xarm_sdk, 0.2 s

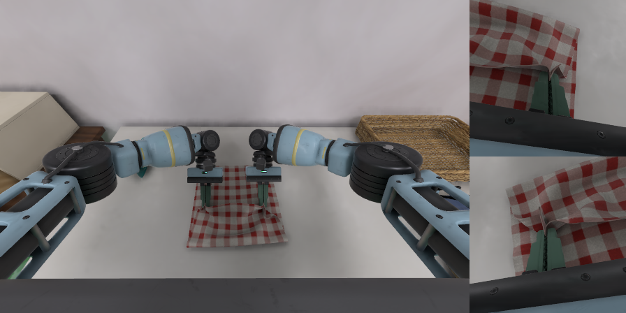R 429 -94 23, -76 0 -65, 0 100 0, 2. L 424 95 23, -76 0 -65, 0 100 1, 2. Base. Head 0 50. Camera 192 0 544, 64 0 -77, 0 -100 0
right.set_servo_cartesian([428.6, -94.4, 22.7, -179.7, -49.8, 179.9])
right.set_gripper_position(18)
left.set_servo_cartesian([424.3, 95.2, 22.9, 179.1, -49.5, -179.2])
left.set_gripper_position(18)
base.move(0.0, 0.0, 0.0)
head.move(-0.1, 49.9)

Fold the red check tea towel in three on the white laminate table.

right.set_servo_cartesian([428.6, -95.4, 23.2, -179.7, -49.8, 179.8])
right.set_gripper_position(235)
left.set_servo_cartesian([424.4, 95.7, 22.9, 179.2, -49.5, -179.2])
left.set_gripper_position(234)
base.move(0.2, 0.1, 0.0)
